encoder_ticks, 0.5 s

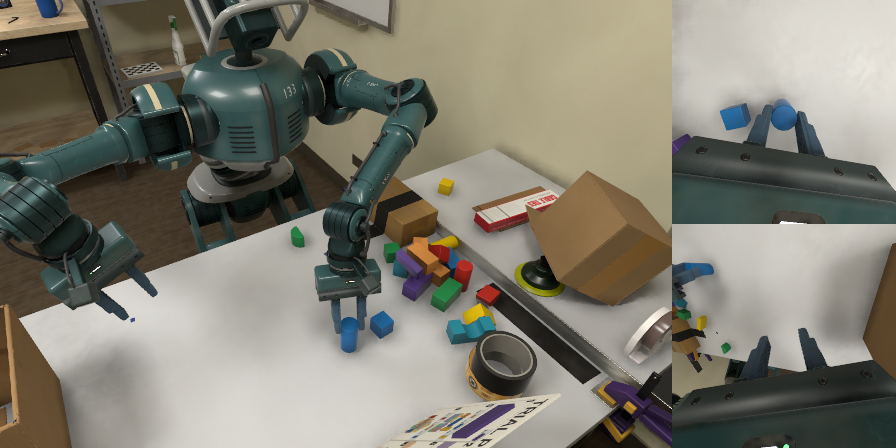R joints 101 66 -80 84 111 -106 15, 452 -371 232, -5 30 -95, 16 -94 -31, 40. L joints 104 1 -117 71 103 -61 47, 548 -50 70, 23 -9 -97, -35 -94 0, 33. Torso joints 261. Base. Camera 999 -353 744, -67 41 -63, 52 85 0
3198,2801,1133,3004,3310,838,2218,40,3234,2054,719,2851,3218,1359,2580,33,261,0,0,2048

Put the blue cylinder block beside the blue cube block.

3198,2801,1133,3004,3310,838,2218,40,3229,2053,718,2849,3213,1362,2581,0,261,0,0,2048
